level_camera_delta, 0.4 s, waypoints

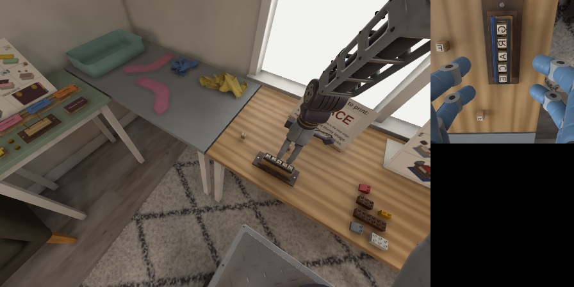R 270 536 341, 0 100 0, -56 0 -83, 65, tips 19 -41 147, 18 41 147, -18 40 147, -18 -40 146. Base. Camera 691, 0 82 57, 100 0 0

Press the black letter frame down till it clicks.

done
